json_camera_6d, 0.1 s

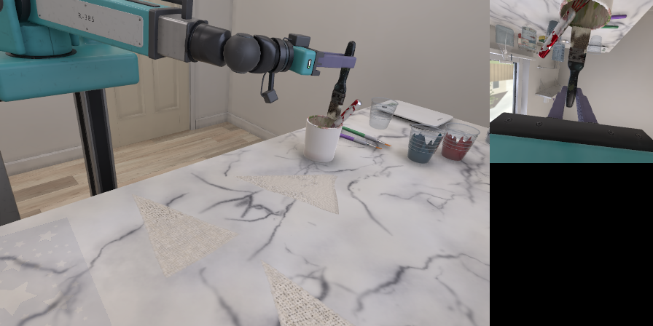R 231 -237 791, 88 -8 46, -45 -45 77, 23. Camera 394, 7 -88 -47
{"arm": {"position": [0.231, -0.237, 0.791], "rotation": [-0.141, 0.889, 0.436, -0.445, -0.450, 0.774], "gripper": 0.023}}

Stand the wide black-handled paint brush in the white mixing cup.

{"arm": {"position": [0.230, -0.214, 0.803], "rotation": [-0.154, 0.889, 0.431, -0.436, -0.453, 0.778], "gripper": 0.000}}
